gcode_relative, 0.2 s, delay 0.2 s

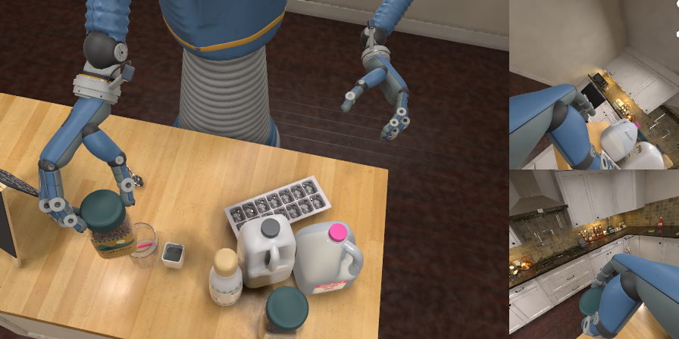R 720 -726 398, 71 -2 -71, -1 -100 1, 75, tips 26 24 198, 37 124 200, 7 126 199, -22 118 194. L 725 53 171, 34 -93 -17, -94 -34 -1, 112, tips 27 -6 198, 37 -144 200, 7 -144 200, -22 -145 194. Camera 1205 -733 1246, -40 32 -86, 55 83 5

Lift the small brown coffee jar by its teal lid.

T1 G91 G1 X-1.9 Y47.5 Z-4.8 A-0.1 B0.0 C2.9 S60.3
T2 G91 G1 X0.0 Y0.0 Z0.0 A0.0 B0.0 C0.0 S112.2
